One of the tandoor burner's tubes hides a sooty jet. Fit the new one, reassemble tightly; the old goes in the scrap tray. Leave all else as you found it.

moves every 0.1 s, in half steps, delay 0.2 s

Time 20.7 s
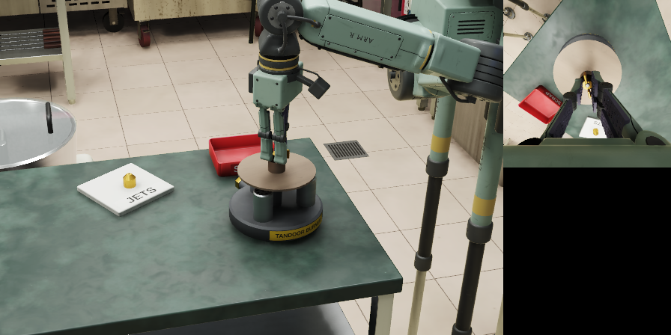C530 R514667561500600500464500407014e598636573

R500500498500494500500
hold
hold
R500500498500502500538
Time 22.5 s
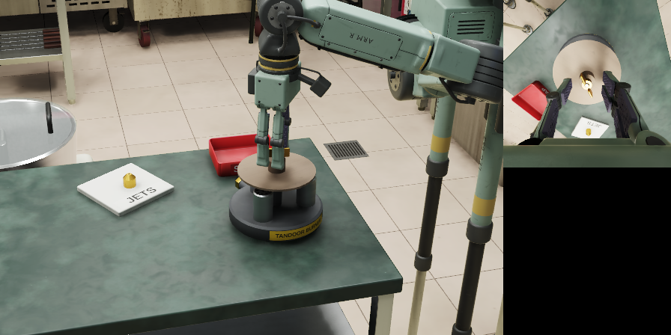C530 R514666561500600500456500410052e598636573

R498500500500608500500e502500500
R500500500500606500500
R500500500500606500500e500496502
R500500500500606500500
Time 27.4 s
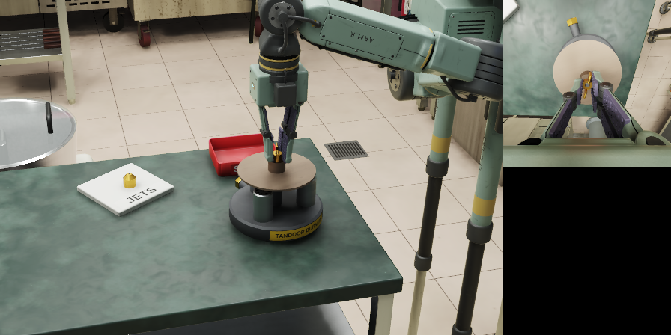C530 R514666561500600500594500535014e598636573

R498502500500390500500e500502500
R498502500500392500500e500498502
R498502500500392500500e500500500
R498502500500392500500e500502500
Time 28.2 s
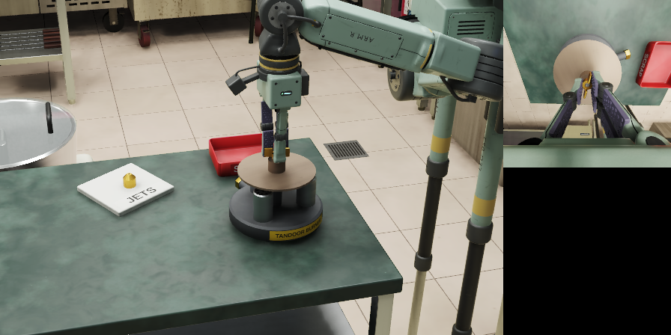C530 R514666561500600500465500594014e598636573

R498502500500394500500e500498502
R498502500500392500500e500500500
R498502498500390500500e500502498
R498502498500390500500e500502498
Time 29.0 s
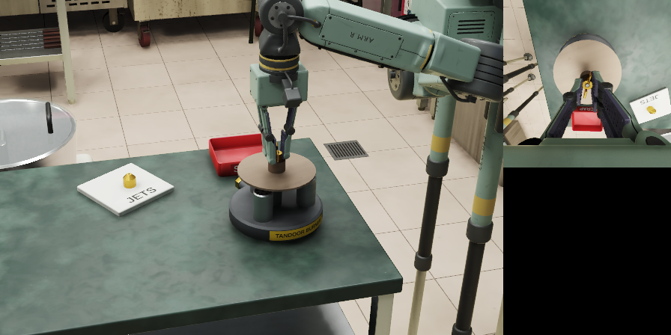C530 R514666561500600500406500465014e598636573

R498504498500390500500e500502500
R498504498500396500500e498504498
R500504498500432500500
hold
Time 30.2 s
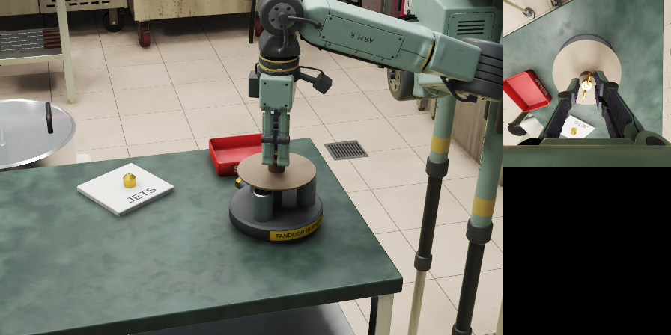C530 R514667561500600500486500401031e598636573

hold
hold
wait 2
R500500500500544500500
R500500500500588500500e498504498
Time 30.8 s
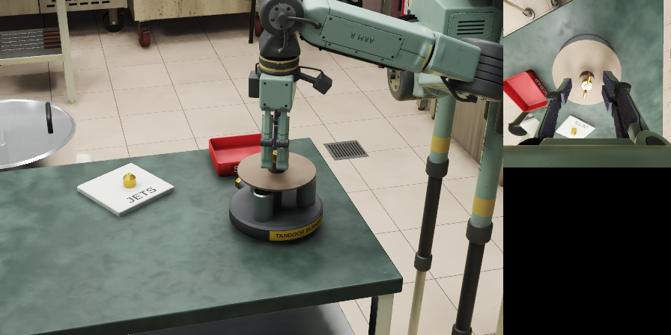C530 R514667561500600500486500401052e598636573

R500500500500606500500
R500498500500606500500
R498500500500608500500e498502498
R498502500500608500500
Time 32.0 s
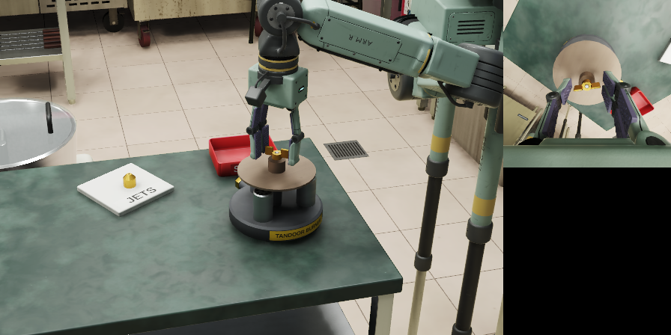C530 R514667561500600500420500560052e597638572

R500500500500606500500e503494504
R500498500500608500500
R500498500500610502500e500502498
R500502500500608500500e502502500
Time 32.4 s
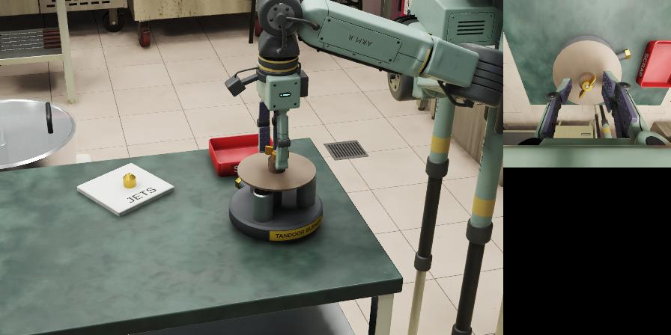C530 R514667561500600500486500599052e597637573

R500500500500608500500e502496502
R498500500500608500500e498498500
R500500498500610500500e500502500
R500500500500608500500e502498502
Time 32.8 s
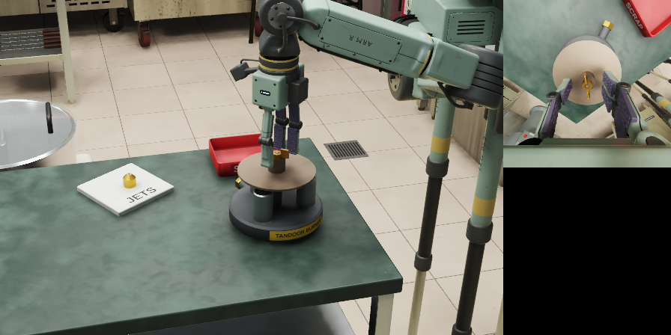C530 R514667561500600500560500580052e597638572

R500500500500610500500
R500500500500608500500e502494502
R500500500500610500500
R502498500500608500500e500504498
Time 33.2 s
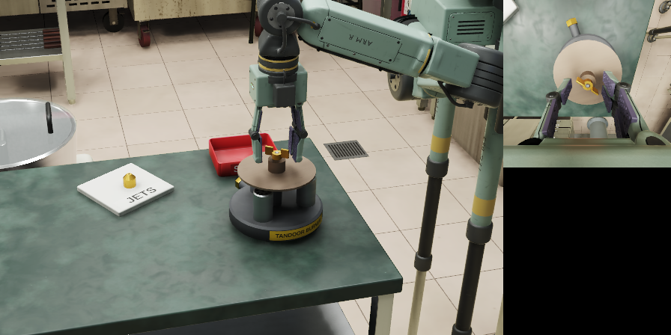C530 R514667561500600500599500514052e597638572

R500498500500610500500e500498502
R500500500500606500500
R500498500500608500500e493516493
R500500500500600500500
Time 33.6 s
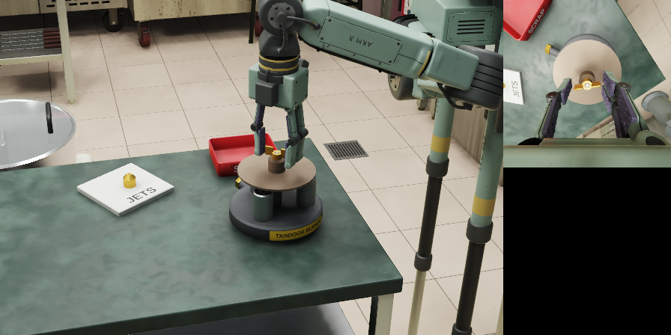C530 R514667561500600500580500440052e597638572

R500498500500566500500
R500500500500526500500
hold
hold
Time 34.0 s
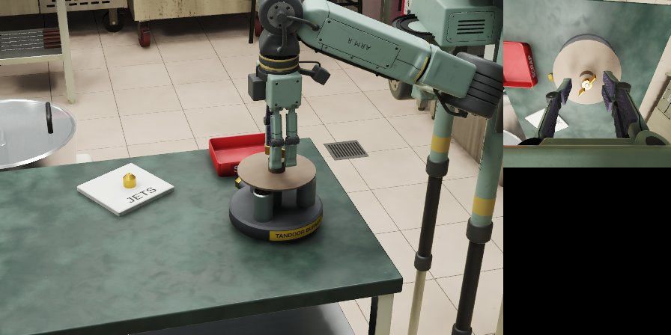C530 R514666561500600500525500403052e596642571

R500500500500498500460
R500500500500498500460
R500500500500500500460
R500500500500500500460
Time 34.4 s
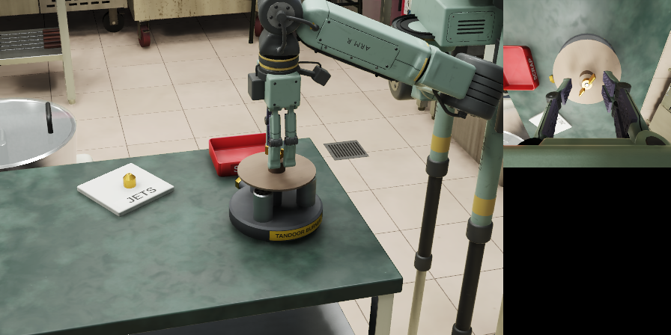C530 R514666561500600500523500403051e596642571

R500500500500500500462
hold
hold
hold
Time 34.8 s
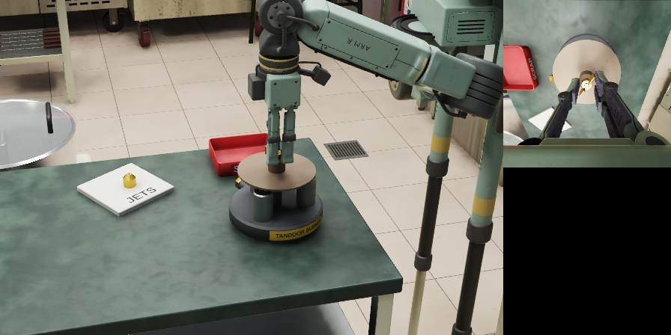C530 R514666560500600500524500403022e596642571

hold
hold
hold
hold
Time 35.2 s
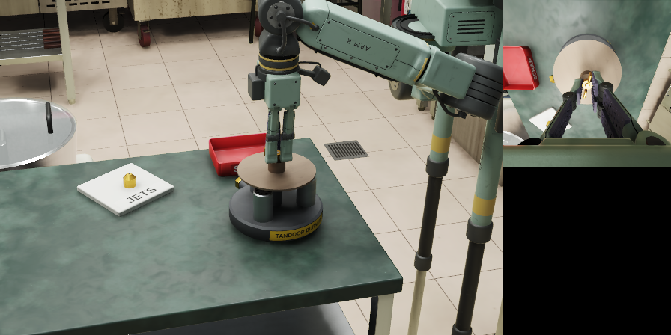C530 R514666561500600500523500403014e596642571

R500500500500456500500
R500500500500412500500
R500500500500392500500
R500500500500392500500e510468515
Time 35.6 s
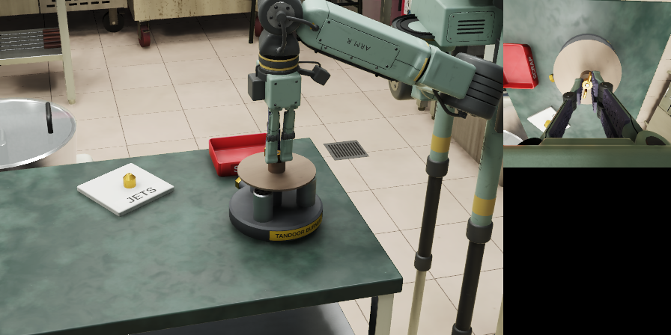C530 R514666561500600500534500406014e596641571

R500500500500392500500e508476511
R500500500500394500500e503492504
R500500500500390500500e500500500
R500500500500392500500e500500500
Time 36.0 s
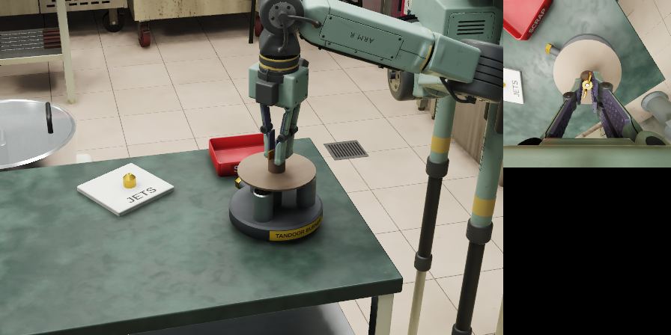C530 R514666561500600500590500457014e598636573

R500500500500394500500e500500500
R500502500500392500500e500498500
R498502500500390500500e498500500
R498502500500390500500e496502499
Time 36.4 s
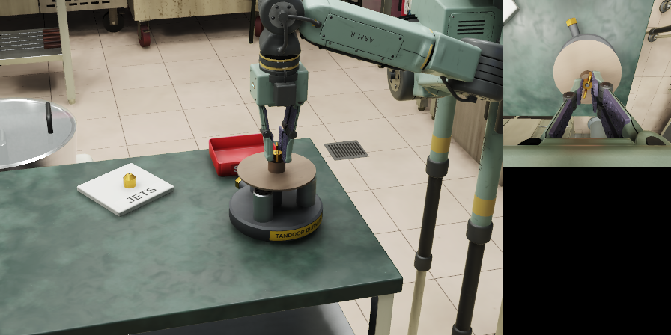C530 R514666561500600500594500533014e598636573

R498502500500392500500e498502498
R498502500500392500500e500500500
R498502500500392500500e500500500
R498502500500392500500e500502500
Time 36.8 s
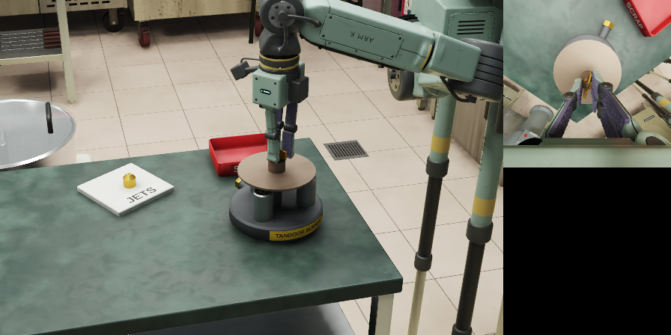C530 R514666561500600500543500590014e598636573

R498502500500392502500e500500500
R498502500500390502500e500502500
R498502500500390500500e498502498
R498502500500392500500e498502498
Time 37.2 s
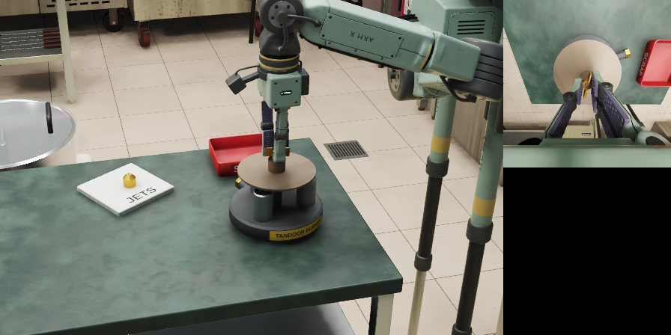C530 R514666561500600500458500591014e598636573

R498502498500392502500e500504498
R498502498500392500500e500502500
R498502498500390500500e500500500
R498502498500392500500e500500500
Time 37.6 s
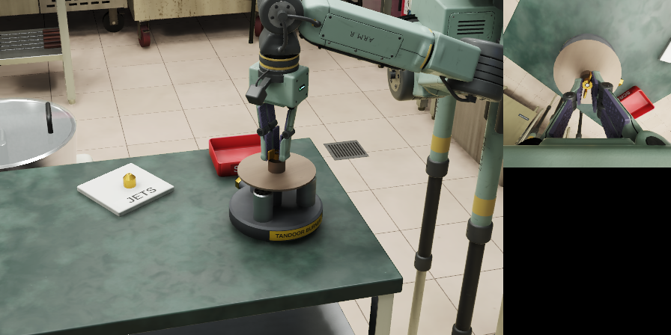C530 R514666561500600500406500534014e598636573

R498502498500390500500e500500500
R498502498500390500500e500504498
R498502498500392500500e500504498
R500502498500394500500e500500500
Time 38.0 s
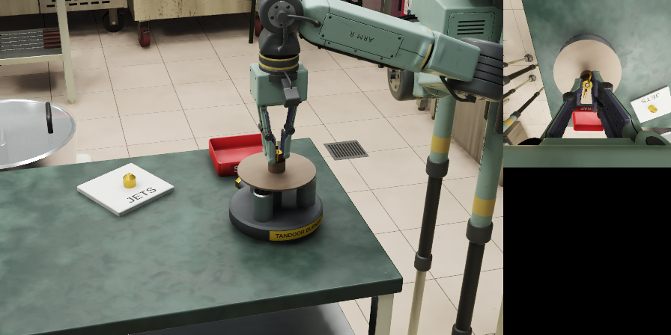C530 R514666561500600500406500467014e598636573

R500502498500390500500e500500500
R500502498500396500500e500500500
R500502500500434500500
hold
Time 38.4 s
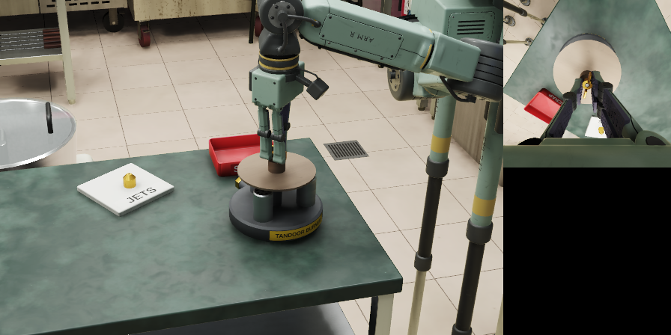C530 R514666561500600500456500410014e598636573

R500502500500496500500
hold
hold
R500498500
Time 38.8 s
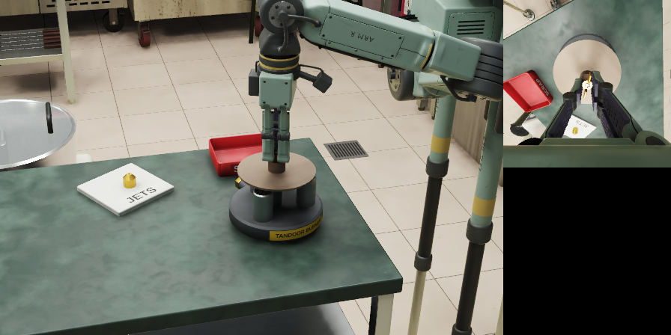C530 R514666561500600500484500401014e598635573

R500494500
hold
hold
hold
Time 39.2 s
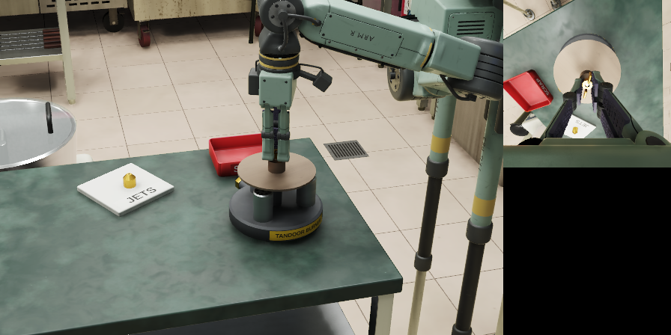C530 R514665561500600500484500401014e598635574

R501478496500504500500e492504497
R507462489500510500500e488502498
R522470469500520500500
R536490453500532500500e518500502
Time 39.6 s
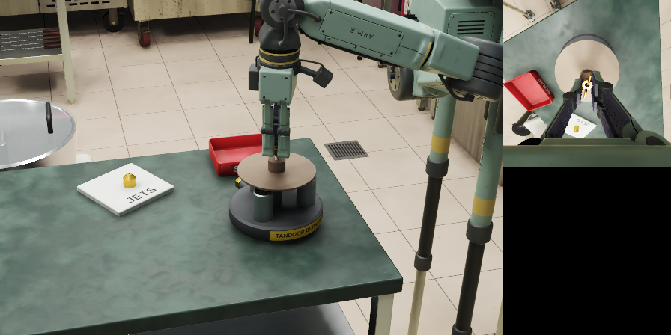C530 R514662560500600500482500402014e597635573

R539502446500536500500e524504501
R538508449498538500500e525500503
R534512453498538500500e522502501
R534514455500538500500e523500503
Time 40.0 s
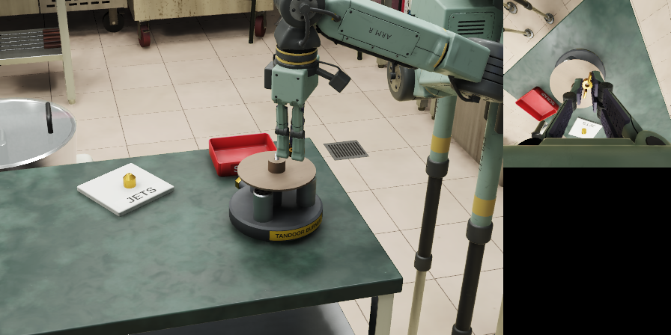C530 R521660551500600501461501408014e600636573

R531518458500538500500
R529524462500538500500
R524530467498538500500
R522536469498538498500e518512498
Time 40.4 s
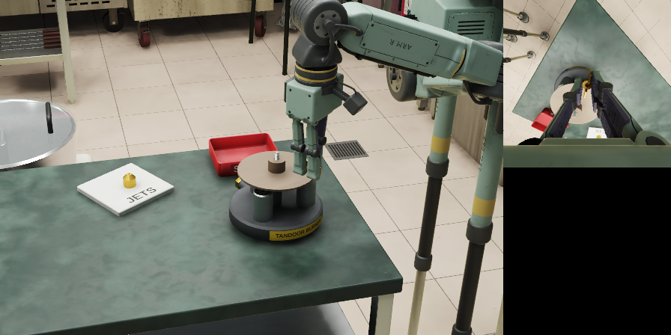C530 R528664542500600501437500422014e604637574

R519542473498538498500e518504502
R517546478500538500500e520512499
R512552484500538502500
R510554487500538500500
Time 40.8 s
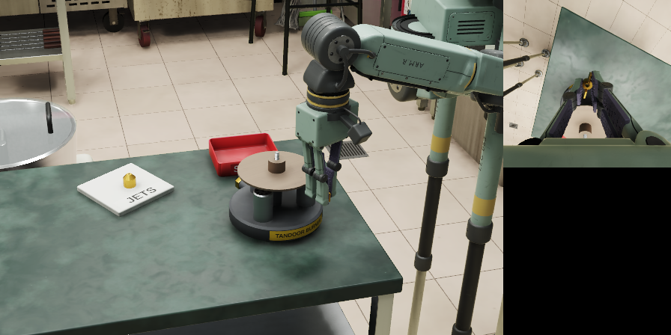C530 R532672535501600500418500443014e608640573

R507560491500538500500e516516498
R505566493500538500500e516512500
R503568496500534500500e516522498
R502564498500526500500
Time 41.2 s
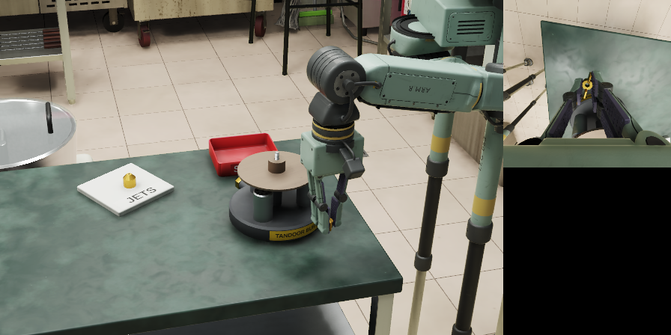C530 R534684533500600500406500467014e612645572

R500550500500516500500
R500532500
R500514500
hold
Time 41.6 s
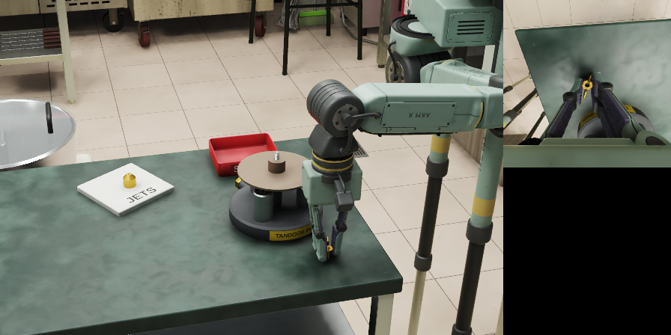C530 R534696532500600500401501483014e614650571

hold
R500502500500498500534
hold
R500502500500500500500
hold
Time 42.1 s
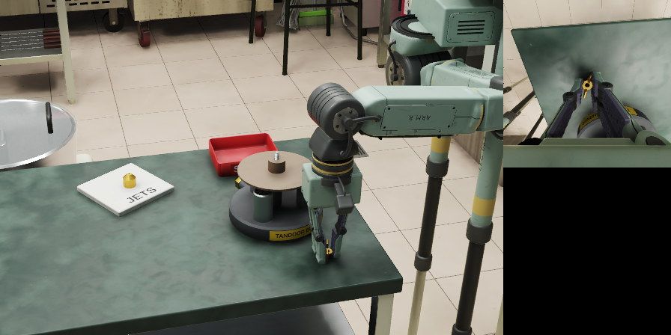C530 R534697532500600500402500483014e615651571

hold
hold
hold
hold
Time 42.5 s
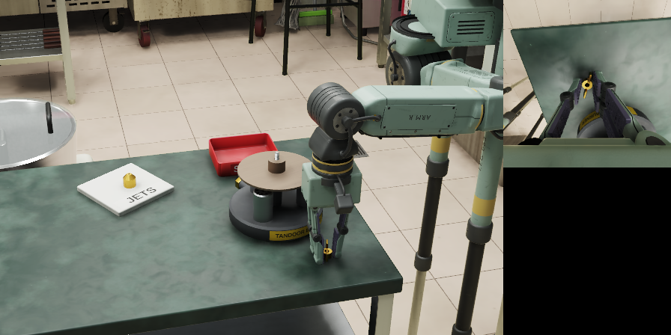C530 R534696532500600500401500483024e615651571

hold
hold
hold
hold
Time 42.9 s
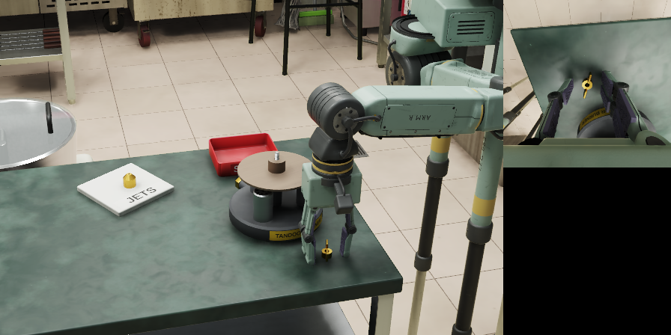C530 R534696532500600500401500483048e615651571

R502484500
R502462500500500500500
R500440500495508505500
R498430500487516510500
R496430503481522511500
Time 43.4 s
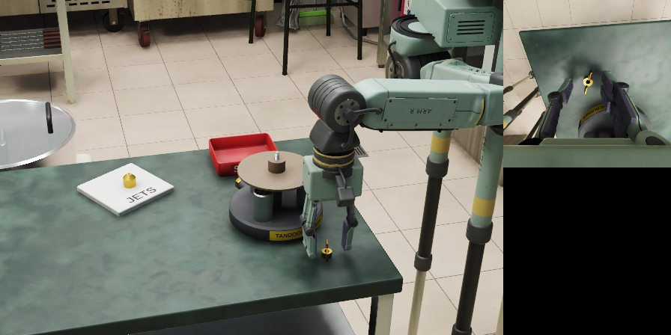C530 R534691532500600500401500484048e614649571

R493430507477526513500
R488438516477526513500
R484444520477528513500
R481452525475528511500
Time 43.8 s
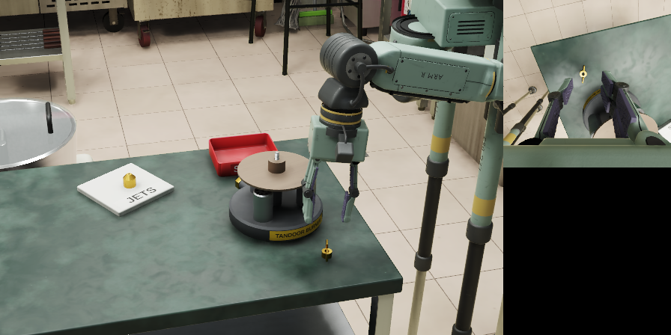C530 R533677533490599487401490501048e619643575

R480458529475526509500
R478464535475526509500
R477468537475526507500
R473472540473526508500
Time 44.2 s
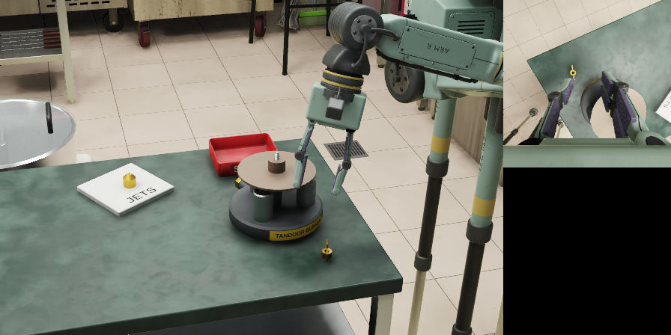C530 R529667539478594472404484523048e624641578

R473476540472524506500
R471478544472524506500
R470478546470524504500
R466476551468522504500
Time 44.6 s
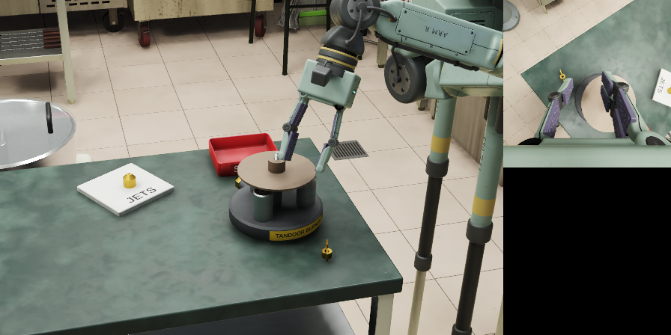C530 R524661548468585459411487543048e628640580

R467478553470522504500
R470492548474518501500
R476510535478514501500
R486512520488508502500
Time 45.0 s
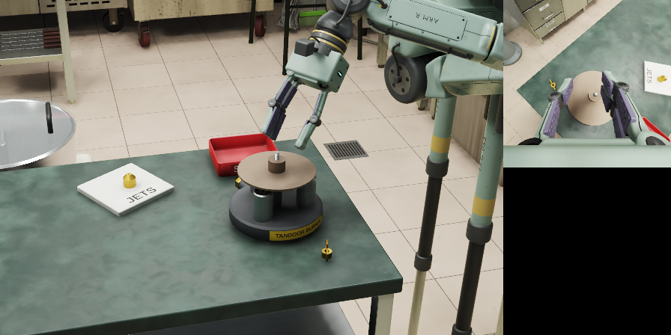C530 R516657560457573446420497560048e629637582

hold
hold
hold
hold
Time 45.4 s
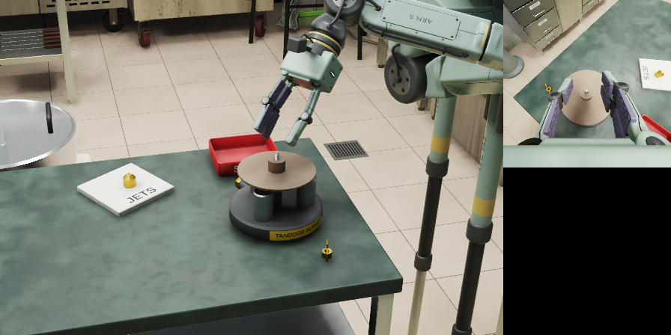C530 R515658562455569444422500563048e629637581

hold
hold
R500500498
hold
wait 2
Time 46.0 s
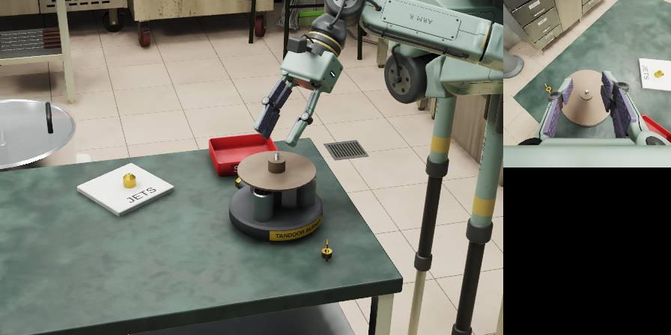C530 R515658562455570444422500563048e629638581

R500528500
R500554500
R500556500
R500542500
R502522500
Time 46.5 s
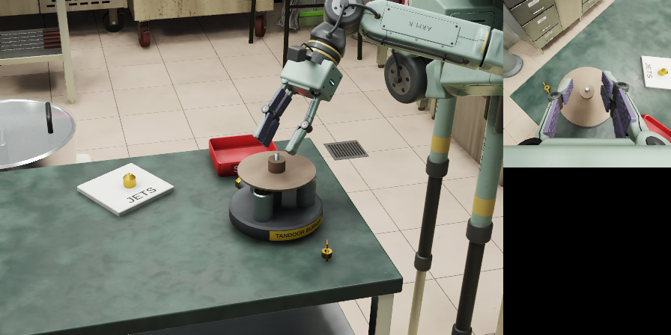C530 R515664562455570444422500563048e630640581

hold
hold
hold
hold
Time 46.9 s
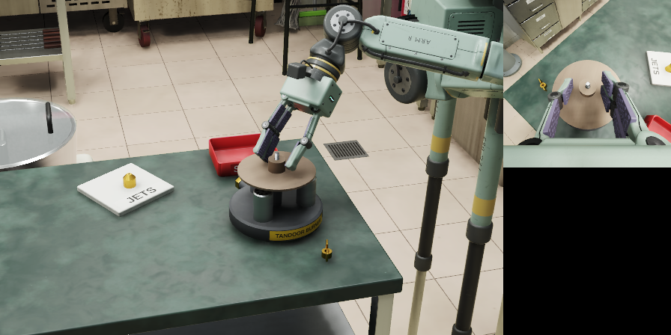C530 R515669562455569444422500563048e631642580

R500500500500500500460
R500500500500500500460
R500500500500500500460
R500500500500500500460
R500500500500500500464
hold
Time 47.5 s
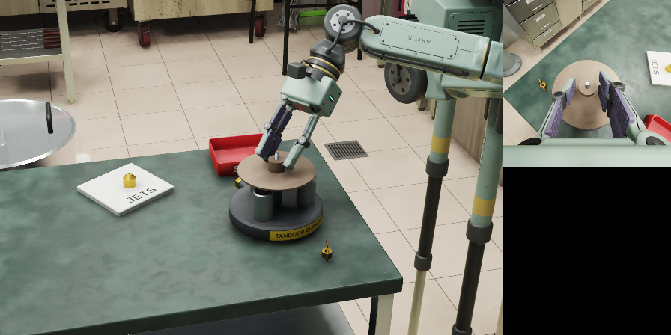C530 R515669562455569444422500563036e631642580

R500500500
hold
hold
hold
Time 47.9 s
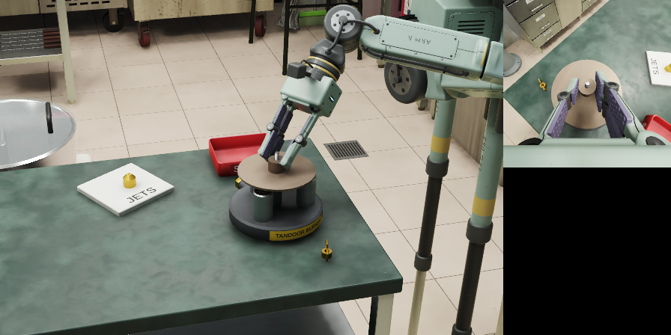C530 R515669562455569444422499563027e631642580

R500484500
R500468500
R500454500
R500452502
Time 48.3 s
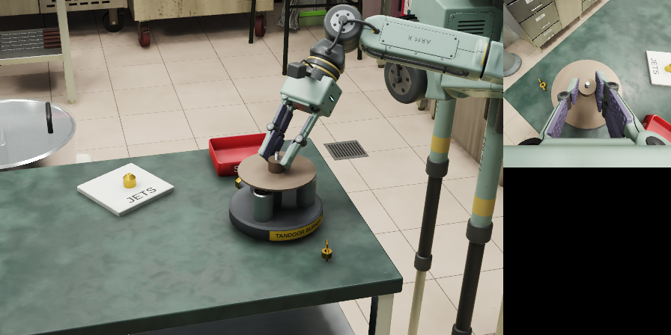C530 R515669562455570444422500563027e630642580

R500454500
R500460500
R500476500
hold
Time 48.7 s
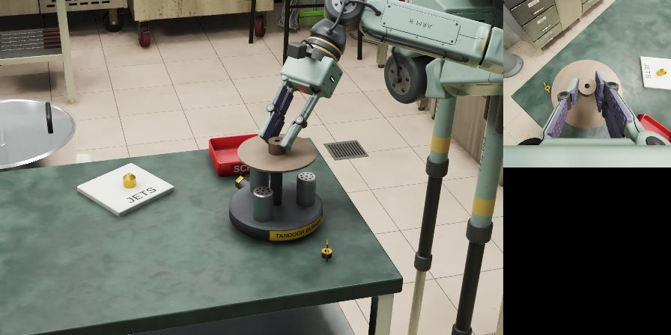C530 R515659562455570444422500563027e629638581

R500498500
hold
R498494498e495506495
R484480484500496500500e467510480
R466470468502490498500e440500474
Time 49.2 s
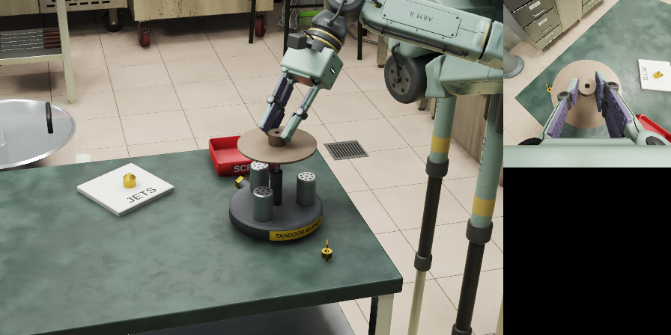C530 R515657562455570444422500563027e629637581

R443486447502482498500e413502465
R427512435502478500500e398510463
R422530429502474500500e397506471
R420536426500472500500
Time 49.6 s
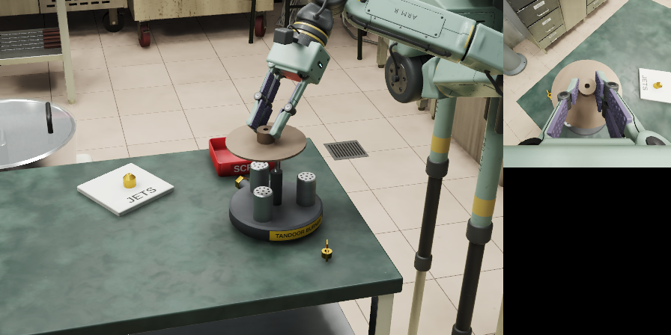C530 R508653555460571442418500557027e617638576

R422536429498470500500
R424538431498470500500
R429550435498470500500
R438564440496472501500
